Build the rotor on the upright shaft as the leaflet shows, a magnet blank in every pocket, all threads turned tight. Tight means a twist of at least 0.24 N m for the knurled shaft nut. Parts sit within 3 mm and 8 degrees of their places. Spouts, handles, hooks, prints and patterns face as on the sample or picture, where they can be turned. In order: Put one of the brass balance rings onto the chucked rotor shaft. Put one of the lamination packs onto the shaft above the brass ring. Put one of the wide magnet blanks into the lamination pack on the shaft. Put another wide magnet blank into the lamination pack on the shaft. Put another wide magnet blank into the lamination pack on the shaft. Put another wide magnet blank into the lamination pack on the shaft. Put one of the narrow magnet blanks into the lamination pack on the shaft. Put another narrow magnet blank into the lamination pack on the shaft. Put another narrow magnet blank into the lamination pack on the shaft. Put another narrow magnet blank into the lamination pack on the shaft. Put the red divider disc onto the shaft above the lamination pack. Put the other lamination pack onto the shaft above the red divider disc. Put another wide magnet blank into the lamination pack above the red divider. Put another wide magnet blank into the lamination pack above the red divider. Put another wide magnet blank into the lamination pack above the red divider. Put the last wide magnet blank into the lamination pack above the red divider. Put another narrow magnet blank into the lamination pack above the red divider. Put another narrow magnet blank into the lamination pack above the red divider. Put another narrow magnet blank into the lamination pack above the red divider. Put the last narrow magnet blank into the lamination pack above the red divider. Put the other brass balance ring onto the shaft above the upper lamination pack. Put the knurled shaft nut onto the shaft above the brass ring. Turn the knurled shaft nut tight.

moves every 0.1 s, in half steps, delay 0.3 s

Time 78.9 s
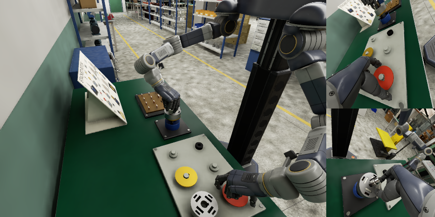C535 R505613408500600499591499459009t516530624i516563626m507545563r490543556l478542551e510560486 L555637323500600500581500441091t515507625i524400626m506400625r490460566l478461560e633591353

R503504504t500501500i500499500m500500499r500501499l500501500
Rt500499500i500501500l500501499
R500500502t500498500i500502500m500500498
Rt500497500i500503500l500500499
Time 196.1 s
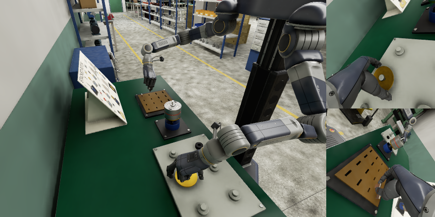C535 R474626486478597491541500409002t515535624i516560625m506544566r490540559l479540553e533564556 L517636340501600500599499486091t515506625i524400626m506400625r490460566l479461560e618590349

R551460416500472498500e459484458
R551464416498472498500e458486452
R549466415498472500500t501511496i502489496r499501499e456486444
R551468414500472500500t501510497i501490496e458486440
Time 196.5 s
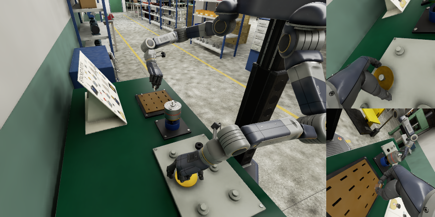C535 R485614467481597486560501420002t515535624i516559625m507544564r490541557l478541552e526559550 L517636340501600500599499486091t515506625i524400626m506400625r490460566l479461560e618590349

R552470412500472500500t501509498i501491497r499501499e458486432
R552472412498472500500t502510497i502490497r500501500e461488425
R550476412498472500500t502513496i502488496e464488419
R547482419500474500500e470490418
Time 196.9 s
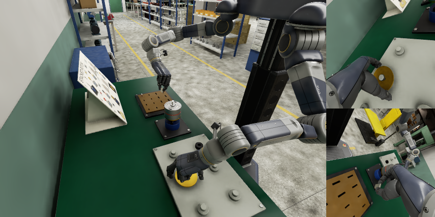C535 R496606448485597482576500435002t515535624i516559625m507545562r490542556l478541551e517556539 L517636340501600500599499486091t515506625i524400626m506400625r490460566l479461560e618590349

R543490428500478500500t501511496i502489496e479496424
R531506452498484500500e489504445
R516518477498492500500t501510497i501490497
R507514493t501512496i501488496
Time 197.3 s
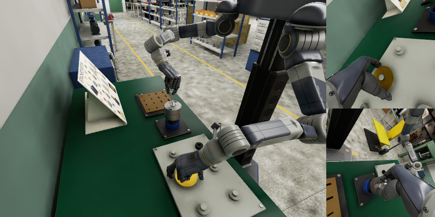C535 R507601429488597479588500452002t515535624i516560625m507545562r490543556l478541551e509553522 L517636340501600500599499486091t515506625i524400626m506400625r490460566l479461560e618590349

Rt502514495i502487495
R501500504i502486495
hold
hold
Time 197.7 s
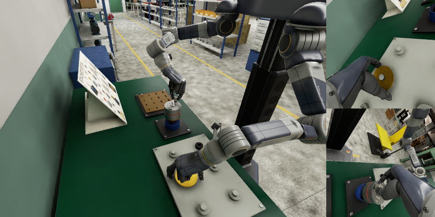C535 R511603421490597478591500459002t515535624i516560625m507545562r490543556l478541551e508554514 L517636340501600500599499486091t515506625i524400626m506400625r490460566l479461560e618590349

hold
hold
R501500504
hold
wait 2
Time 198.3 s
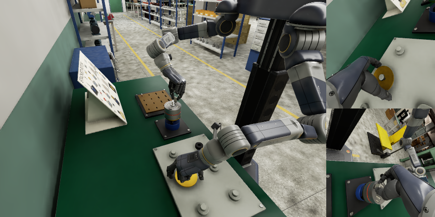C535 R511604421490597478591500459002t515535624i516559625m507545562r490543556l478541551e508554514 L517636340501600500599499486091t515506625i524400626m506400625r490460566l479461560e618590349

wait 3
R500500502500498498500
R500500502501498496500
R502502500501500496500
R502504500
R502506502
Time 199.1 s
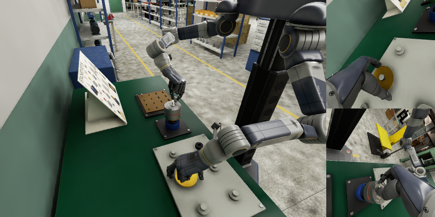C535 R511604422490597478591500459002t515535624i516559625m507545562r490543556l478541551e508554514 L517636340501600500599499486091t515506625i524400626m506400625r490460566l479461560e618590349

R503506504
hold
Rt501514496
R500500502
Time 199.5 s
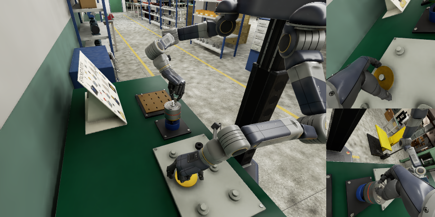C535 R511605421493597479591498459002t515535624i516559625m507545562r490543556l478541551e508555514 L517636340501600500599499486091t515506625i524400626m506400625r490460566l479461560e618590349

hold
hold
R502502502t501513496
R502504502t501509497i502490497
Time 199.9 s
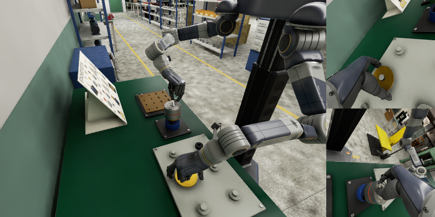C535 R511605421493597479591498459002t515535624i516559625m507545562r490543556l478541551e508556514 L517636340501600500599499486091t515506625i524400626m506400625r490460566l479461560e618590349

R502504502t500503499i500497499
Rt500499500i500501500
Rt500498500i500502500
Rt500497500i500503500
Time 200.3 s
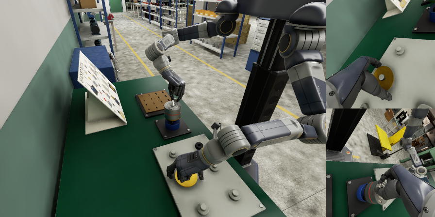C535 R511606421493597479591498459002t515535624i516560625m507545562r490543556l478541551e508556514 L517636340501600500599499486091t515506625i524400626m506400625r490460566l479461560e618590349

Rt500496500i499504500
Rt500492500i499505500m500499505r500499502l500499501
Rt501492500i500503500m500499504r500498506l501498505
Rt501493500i500501500m500499507r500499504l500499504
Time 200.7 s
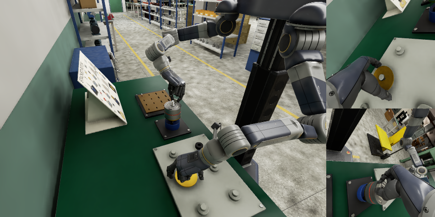C535 R511606421493597479591498459006t515533624i516562625m507545562r490543556l478541551e508556514 L517636340501600500599499486091t515506625i524400626m506400625r490460566l479461560e618590349

Rt500498500m500500504
Rt500501500r500500502l500500502
Rt500502500m500500502
R501496504r500500502
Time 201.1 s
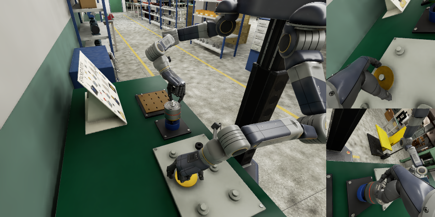C535 R511606421493597479591498459015t515525624i515567625m507543567r490541561l478540555e508556514 L517636340501600500599499486091t515506625i524400626m506400625r490460566l479461560e618590349

R490482516498504500500m500500502r500500502l501500502
R479470532500510500500m499500502r500500502
R461482557500520500500m499500502r500500502e509488553
R444502576500526500500m500500502l500500501e518496570
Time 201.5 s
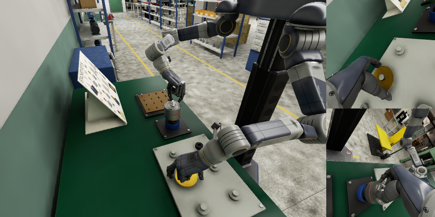C535 R511606422493597478591498459014t515526624i515567625m507543571r490541563l478540557e508556514 L517636340501600500599499486091t515506625i524400626m506400625r490460566l479461560e618590349

R435516586500528502500r500499501e524506571
R435522586500528502500r500499501e529512566
R437526586500528500500e530514558
R437528586500528500500e531512554
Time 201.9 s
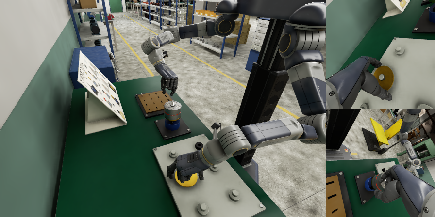C535 R500604435489597480584498445014t515526624i515567625m506543573r490541565l478540559e510554525 L517636340501600500599499486091t515506625i524400626m506400625r490460566l479461560e618590349

R437530584500528502500e530512546
R437530584502528502500e529514538
R439534583502528502500e525514530
R441536581500528502500e522514525
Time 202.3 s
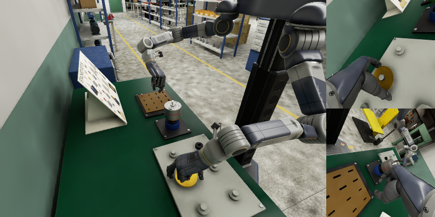C535 R486610453484597482570498429014t515526624i515567625m507543574r490540566l478540559e517557539 L517636340501600500599499486091t515506625i524400626m506400625r490460566l479461560e618590349

R442542579500530502500e517514517
R444546574500528502500
R452546563502524502500
R465546546502520502500
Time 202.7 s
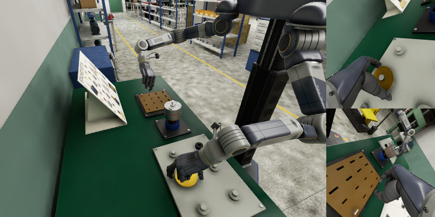C535 R472618471480597487553499415014t515526624i515567625m507543574r490540566l478540559e523560546 L517636340501600500599499486091t515506625i524400626m506400625r490460566l479461560e618590349

R480538528500514502500
R494528511500508500500
R500514502
R502504500
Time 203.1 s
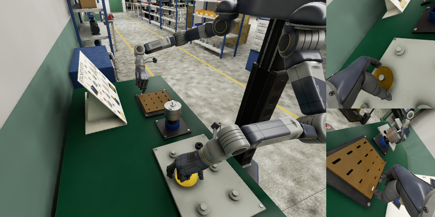C535 R462628484478597491538500408014t515526624i515567625m507543574r490540566l478540559e526565548 L517636340501600500599499486091t515506625i524400626m506400625r490460566l479461560e618590349

hold
hold
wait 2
R504498497
hold
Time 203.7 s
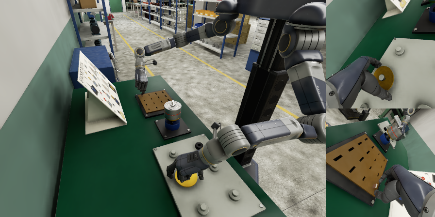C535 R462631484478597491536500407014t515526624i515567625m507543574r490540566l478540559e527567547 L517636340501600500599499486091t515506625i524400626m506400625r490460566l479461560e618590349

hold
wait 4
R502512500
R502524500t500503500i500496500e499504494
R502524500t499504500i500495500
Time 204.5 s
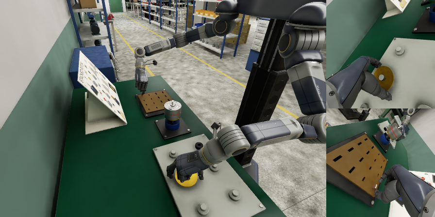C535 R462631484478597491536500407014t515526624i515567625m507543574r490540566l478540559e527567547 L517636340501600500599499486091t515506625i524400626m506400625r490460566l479461560e618590349

R500514502500502502500i500495500
R502506502t500503500i501495500
Rt500503500
Rt500503500i500498500
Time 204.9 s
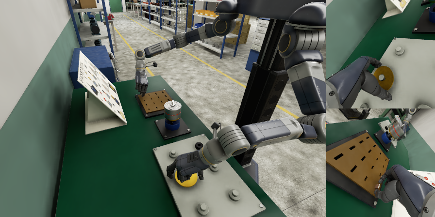C535 R462635484478597491536500407010t515529624i515564625m507543574r490540566l478540559e526568546 L517636340501600500599499486091t515506625i524400626m506400625r490460566l479461560e618590349

Rt500501501
Rt501504499i501493498r500500499
Rt501510497i502488496m500500497r500500497l501500498
R502488500t501513496i502486495
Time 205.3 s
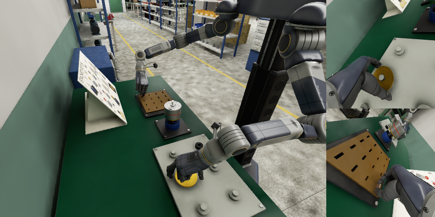C535 R462636484477597492535500406005t515532624i516560626m507543574r490540566l478540559e527569546 L517636340501600500599499486091t515506625i524400626m506400625r490460566l479461560e618590349

R502474500500498500500t501512496m500500497r500500497l501500497
R505456495500496500500t501513496i502486495m500500497r500500497
R511444482500492500500m500500497r500500497l500500498
R524438460500484500500m500500497r500500497l500500498e483470497
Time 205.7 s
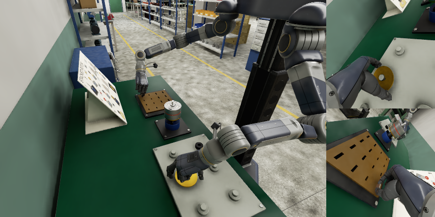C535 R462636484477597492535500406003t515533624i516558625m507543572r490540564l479540558e527568546 L517636340501600500599499486091t515506625i524400626m506400625r490460566l479461560e618590349

R538438437500478500500t501512496i502488495m500500497l500501498e478470490
R546442421500476500500t501511496i502489496m500500497r500501497l500501498e474474480
R547448417500476500500t501510496m500500497l500501498e471478472
R549454415500474500500t502512496i502488496m500500497l500501498e468478465
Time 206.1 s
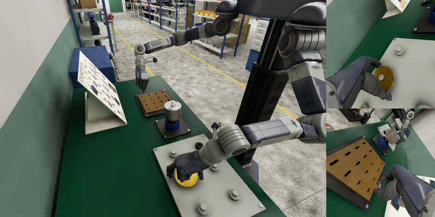C535 R463626481478597491540500408002t515533624i516557625m507543568r490540561l479540555e525563547 L517636340501600500599499486091t515506625i524400626m506400625r490460566l479461560e618590349

R549458415498474498500t502513496m500501498r500501499e466482457
R549460415498476498500t501514496i502486495l500501499e468484453
R550462412500476500500m500501499r499501499e466484445
R550464412500476500500e467486439
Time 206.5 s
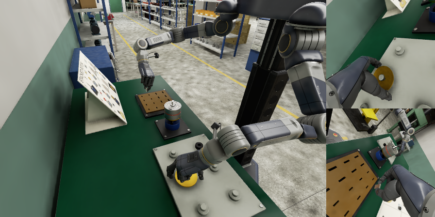C535 R474613462480597487558501418003t515533624i516557625m507544564r490541557l478541552e519558542 L517636340501600500599499486091t515506625i524400626m506400625r490460566l479461560e618590349

R550468412498476500500e469484434
R550470412498476500500e472484430
R550474411500476500500e474486419
R552478410500476500500e480490414
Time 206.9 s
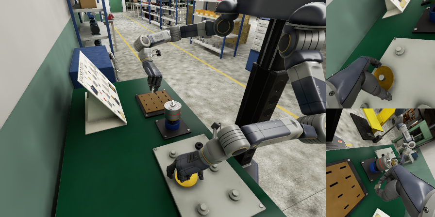C535 R485605442483597483572500430003t515533624i516557625m507545563r490542556l478542551e512554531 L517636340501600500599499486091t515506625i524400626m506400625r490460566l479461560e618590349

R550484411498476500500e485492413
R547494417498476500500e492496414
R543508428500480500500e496500417
R529522455500486500500
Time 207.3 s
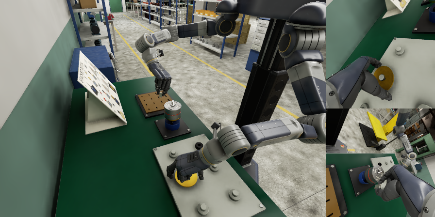C535 R495599423487597480583500445003t515533624i516557625m507545563r490542556l478542551e507551515 L517636340501600500599499486091t515506625i524400626m506400625r490460566l479461560e618590349

R513528482498492500500
R504520497t503514496r500501499
hold
R501500504
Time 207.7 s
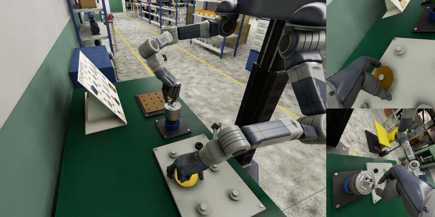C535 R504601407490597479591500458003t515533624i516557625m507545563r490542556l478542551e506551499 L517636340501600500599499486091t515506625i524400626m506400625r490460566l479461560e618590349

hold
Rt501512496i502487495
hold
R501498504i502488496
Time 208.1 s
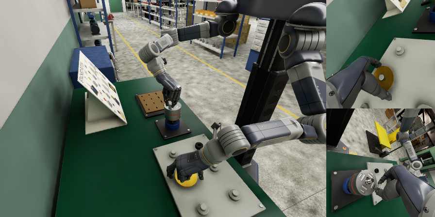C535 R504604406490597478591500459003t516533624i516557625m507545563r490543556l478542551e506553498 L517636340501600500599499486091t515506625i524400626m506400625r490460566l479461560e618590349

R501498506
Rt501514496i502487495
R501500504
Rt501512496i502487495
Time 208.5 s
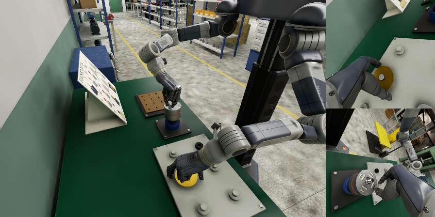C535 R504604406490597478591500459003t515533624i516557625m507545563r490543556l478542551e506553498 L517636340501600500599499486091t515506625i524400626m506400625r490460566l479461560e618590349

hold
Rt502511497i502489496
Rt502512497
Rt501513496i502488495
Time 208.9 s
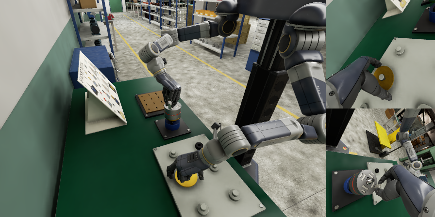C535 R504604407490597478591500459003t515533624i516557625m507545563r490543556l478542551e506553498 L517636340501600500599499486091t515506625i524400626m506400625r490460566l479461560e618590349

Rt501513496
Rt501512496i502489496
Rt501514496i502487496
Ri502486495
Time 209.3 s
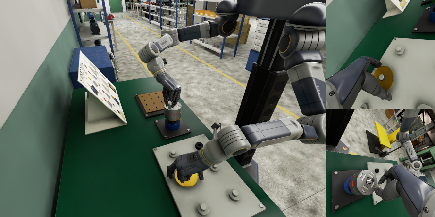C535 R504604407490597478591500459003t515533624i516557625m507545563r490543556l478542551e506553498 L517636340501600500599499486091t515506625i524400626m506400625r490460566l479461560e618590349

R502498502502500500500t502514496
R504498499t502511496i502487495
R504498497502500498500t502509497i502490496
Rt501508498i501491497
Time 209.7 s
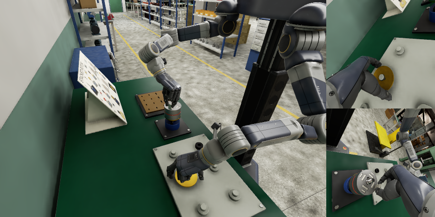C535 R504604407490597478591500459003t515533624i516558625m507545563r490543556l478542551e506553498 L517636340501600500599499486091t515506625i524400626m506400625r490460566l479461560e618590349

R502500502500500500500t501511497i502490497
R503502504t501514496i502487496
R501504504i502486495
R500506502t501512496i502487495
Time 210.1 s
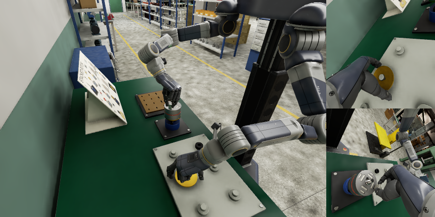C535 R504604406491597479591499459004t515532624i516557625m507545563r490543556l478542551e506553497 L517636340501600500599499486091t515506625i524400626m506400625r490460566l479461560e618590349

R500506502t501510497i502489496
Rt501508498i501491497
Ri501492497
R503500504t501508498
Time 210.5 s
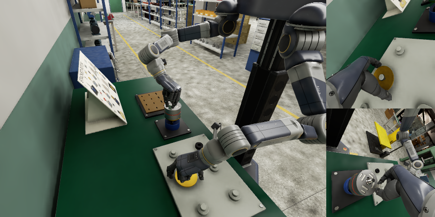C535 R504605406491597479591500459003t515533624i516557625m507545562r490543556l478542551e507553497 L517636340501600500599499486091t515506625i524400626m506400625r490460566l479461560e618590349

Rt501508498i501492498
Rt501509498 L500498502500502502500t500493500i500507500m500508500
R502504502t501510497i501490497 Lt500489500i500511500m500512500
R502506502t501505499i501495498 Lt500490500
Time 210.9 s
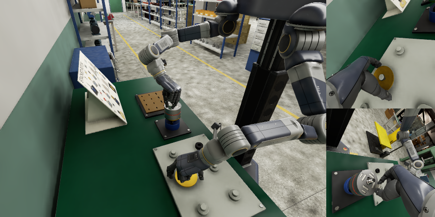C535 R504605406491597479591500459004t515532624i516557625m507545562r490543556l478542551e507553497 L517636340501600500599499486091t515506625i524400626m506400625r490460566l479461560e618590349

Rt500499500i500500499 L500500502t500503500i500499500m501500500
R500500502t500498500i500501500 Lt501485501i499505501m500507500r500499499l500500499
Rt500497500i500503500 Lt502465498i499515500m500515498r500500497l500500497
Rt500496500i499504500 Lt503452492i499523499m500523496
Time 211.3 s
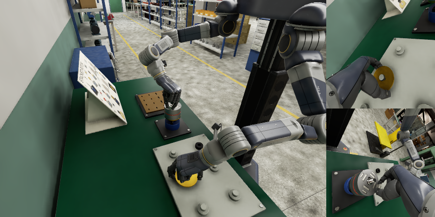C535 R505606406491597479591500459004t515533624i516558626m507545562r490543556l478542551e507554497 L517636340500600500599500485076t515499625i524409626m506408625r490460566l479461560e618590349

Rt500495500i499508500m500500502r500499502l500499501 Lm500523496r500500497l501500497
Ri499508500m500497504r500498506l501498505 Li498524499m500524496r500500497
Rt500496500i499507500m500500505r500499504l500499503 Ll500500498
Ri500502500m500500504l501499505 Lr499500497l500500498
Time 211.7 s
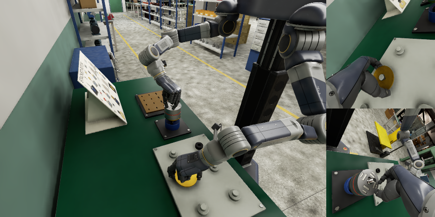C535 R504606406491597479591500459010t515529624i515562625m507545563r490543556l478542551e507554497 L517637340500600500599500486072t516497625i525409626m506409625r491460563l479461557e618590349

Ri500499500m499502505r500500502l501499504
Rt500501500m499500506 Lr500499497l500499498
R503498504t500502500r500500502l500500502
R500482510500504500500m500499503r500500502l500500501
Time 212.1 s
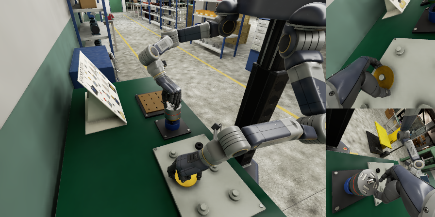C535 R504606406491597479591500459017t515524624i515569625m507544568r490541560l478540556e507554497 L516636340500600500599500485072t516497625i525409626m506409625r490460560l479461554e618590349

R495454521502510498500t500502500i500499500r500500502e493472519 Li497524498r499499499l500499499
R490444546503518495500m500500501r500500502 L502492502
R479456579505528495500r500500502 L502482502
R472474600507534493500e506490594 L501466506r500499499l500499499
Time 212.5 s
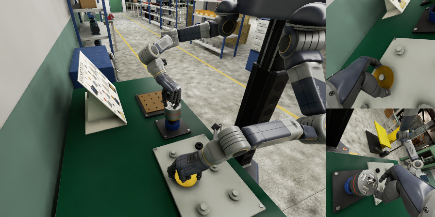C535 R504605407491597479591500458015t515526624i515568625m506544573r490541563l478540559e507554498 L516637340500600500599500485072t516496625i525409626m506409625r490459557l479460552e618590349

R472484608507534491500r500499501e515492599 L500452514500502500500e495480483
R472494608507534493500e522498594 L497442529500504500500e493478483
R471502606509534492500e529500588 L494436552500506500500e489480486
R471506606509534492500e532502580 L492436572500506500500
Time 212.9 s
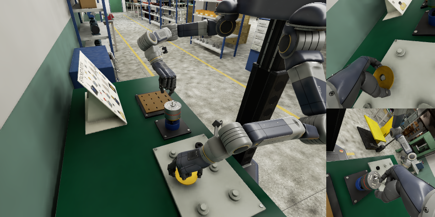C535 R499596424492599486579498439014t515527624i515567625m506543574r490541566l478539559e507549514 L517632340500600500599500485072t516497625i524410626m506409625r490458556l478458551e618589349

R469508607507534493500e538500579 L492440583500506500500
R469514607507534493500e541500572 L491446589500508500500
R471518604507532493500e541504562 L491450591500508500500
R474522589507528493500e537508549 L491454591500508500500
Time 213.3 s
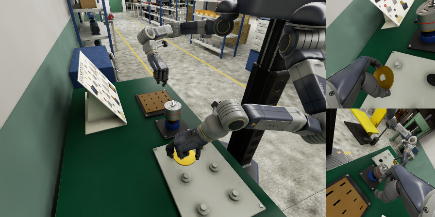C535 R492596448494600493560498420014t515527624i515567625m506543574r490540566l479539559e513549534 L515619352500600500598500481072t516497625i524410626m506409625r490458556l478458551e616585345

R481526568507524495500e528508534 L489456593500508500500
R489522542506516497500e517506519 L489458593500508500500
R497510517502508498500 L489462593500508500500
L490466595500506500500
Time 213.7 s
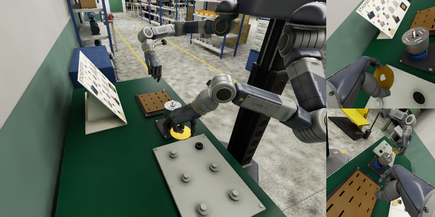C535 R486601468499600498540499409014t515527624i515567625m506543574r490540566l479539559e522550549 L513609372500600500597500476072t516497625i524410626m506409625r490458556l478458551e610583344

L492468597502506500500
R502498500 L492472595502508500500e434482515
L490478595500508502500e432480519
L492490583500506502500t501454492r500499500e443488524
